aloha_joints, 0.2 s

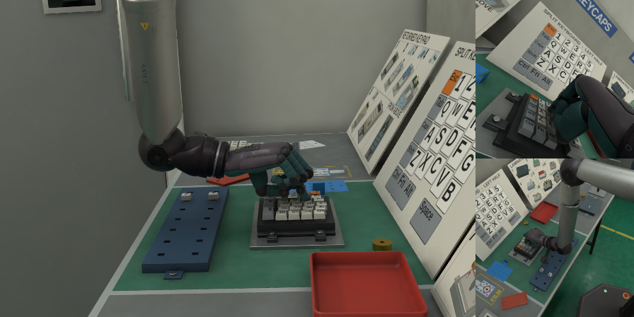R joints 18 93 11 89 1 -78 -11, 611 -90 44, 59 -18 -78, 75 -23 62, 0, tips 21 44 80, 18 47 124, 6 43 75, -10 40 66, -22 38 60. Torso joints 884. Base. Camera 315 -970 341, 21 95 -24, 97 -23 -5
[0.314, 1.627, 0.189, 1.554, 0.020, -1.353, -0.190, 0.00, 0.021, 0.044, 0.080, 0.018, 0.047, 0.124, 0.006, 0.043, 0.075, -0.010, 0.040, 0.066, -0.022, 0.038, 0.060, 0.884, 0.000, 0.000, 0.000]

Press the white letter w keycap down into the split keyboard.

[0.318, 1.587, 0.192, 1.588, 0.026, -1.334, -0.196, 0.00, 0.022, 0.044, 0.080, 0.017, 0.048, 0.124, 0.006, 0.043, 0.075, -0.010, 0.040, 0.066, -0.022, 0.038, 0.060, 0.883, 0.000, 0.000, 0.000]
